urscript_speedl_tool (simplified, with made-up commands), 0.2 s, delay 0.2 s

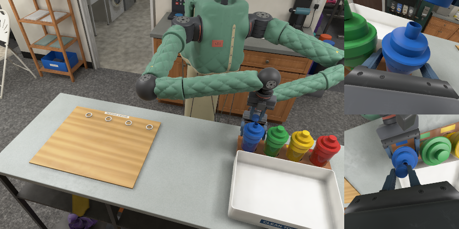R 386 749 808, 0 100 0, 96 0 -28, 31. L 399 870 805, -24 34 -91, -97 -1 25, 92. Base. Camera 987, 1 67 74, 100 -1 0

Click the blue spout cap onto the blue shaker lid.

right: speedl(in_tool([-0.003, -0.003, 0.004, 0.00, 0.00, 0.00]), a=5)
right: rq_move(255)
left: speedl(in_tool([0.001, 0.004, 0.000, 0.00, 0.00, 0.00]), a=5)
left: rq_move(42)
set_base([0.000, 0.000, 0.00])
